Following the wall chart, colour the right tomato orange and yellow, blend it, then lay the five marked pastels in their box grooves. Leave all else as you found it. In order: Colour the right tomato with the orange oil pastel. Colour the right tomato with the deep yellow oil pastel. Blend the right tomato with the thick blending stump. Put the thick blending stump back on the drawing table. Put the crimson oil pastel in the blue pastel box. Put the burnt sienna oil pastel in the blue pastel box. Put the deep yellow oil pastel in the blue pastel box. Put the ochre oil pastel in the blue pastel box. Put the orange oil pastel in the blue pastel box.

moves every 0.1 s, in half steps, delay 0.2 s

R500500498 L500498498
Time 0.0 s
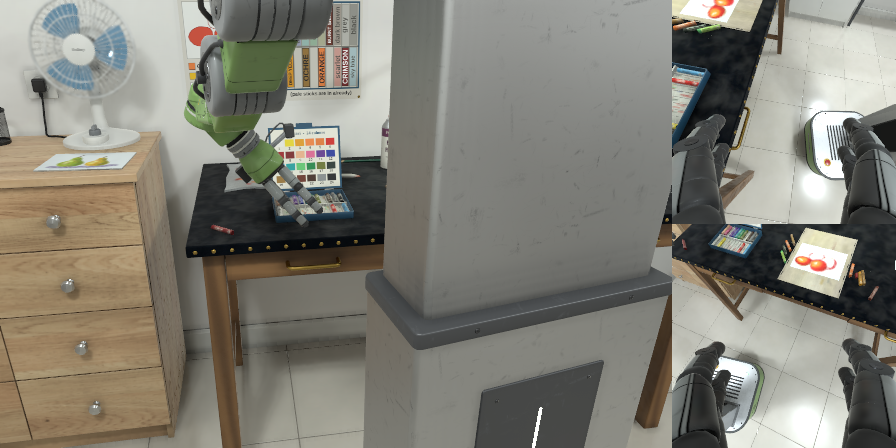C523 R611570481467581548583501555126t518426647i518574647m482574647r482426647e560524424 L482596499561578514530494405126t518574647i518426647m482426647r482574647e471525422

hold
R502504498
R502508498e500510500 Le502508498
R500514498e500518500 L502498498e501514496
R500518498e500522500 Le501516496
R500522498e500524500 Le501518496
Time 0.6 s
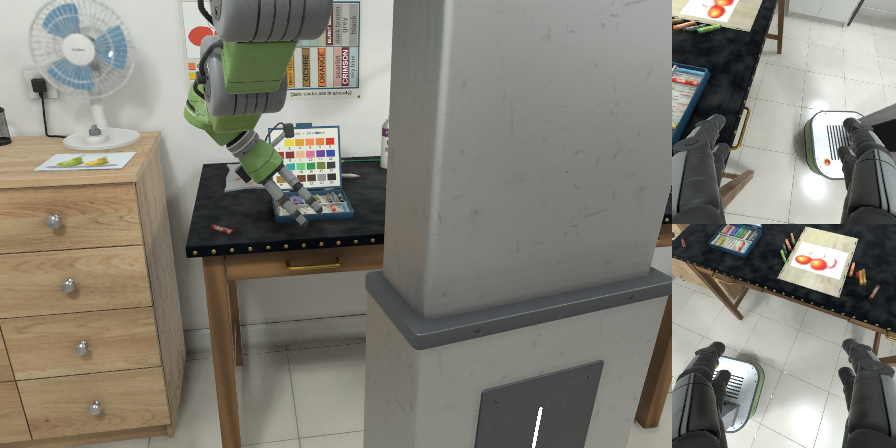C523 R611571481467581548583501555126t518426647i518574647m482574647r482426647e560526424 L482596499561578514530494405126t518574647i518426647m482426647r482574647e471526421

R500528498e500528500 Le503522494
R502532498e500530502 Le501522496
R502534498e498530500 Le501518496
R500532498e498528498 L500498498e502516498
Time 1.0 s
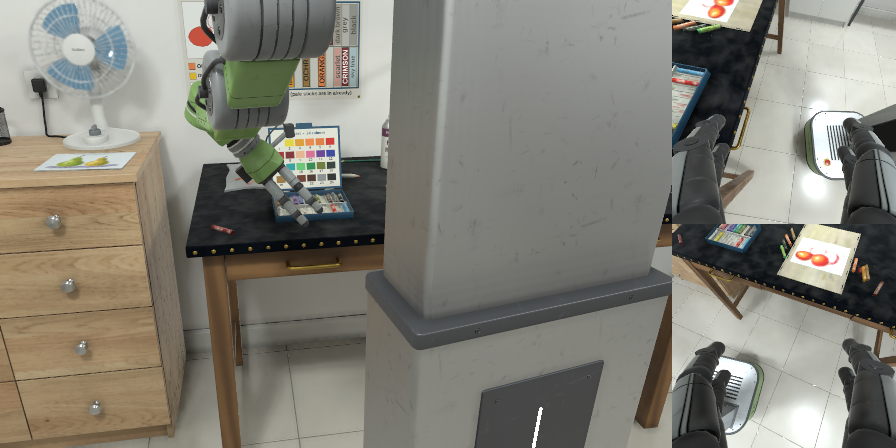C523 R611577481467581548583501555126t518426647i518574647m482574647r482426647e560532424 L482596499561578514530494405126t518574647i518426647m482426647r482574647e471531420

R500526498e498524498 Le502514498
R502518498e498520500 Le502512498
R502516498e498518500 Le502512498
R500516498e498516498 Le502512498
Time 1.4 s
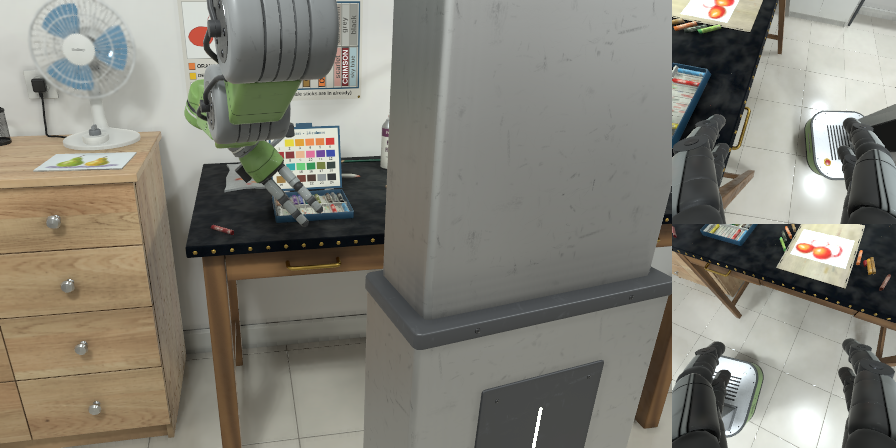C523 R611584481467581548583501555126t518426647i518574647m482574647r482426647e560537424 L482596499561578514530494405126t518574647i518426647m482426647r482574647e472534420

R500514498e498514498 Le502510498
R499510496e498512498 Le500508500
R499508496e498510500 Le500506500
R500508498e500508500 Le500506500
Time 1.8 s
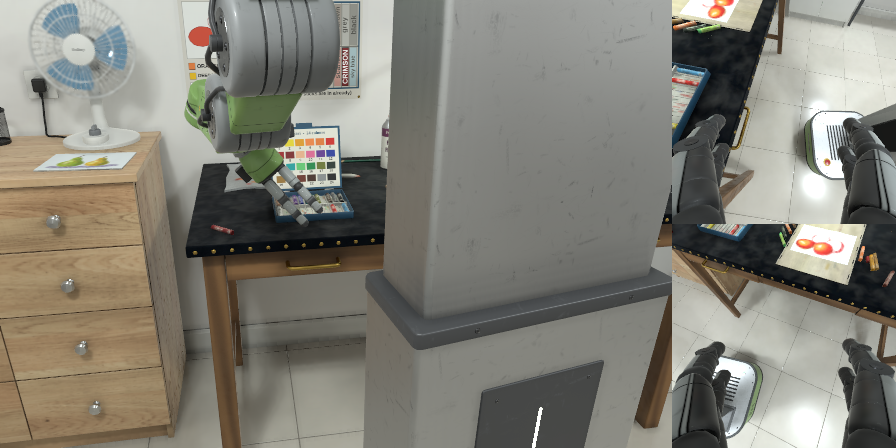C523 R611587481467581548583501555126t518426647i518574647m482574647r482426647e560540424 L482596499561578514530494405126t518574647i518426647m482426647r482574647e472536419

R502508500e500508500 Le502504498
R502506498e500508500 Le502504498
R500504498e498506498 Le502504498
R500504498e498504498 Le502504500
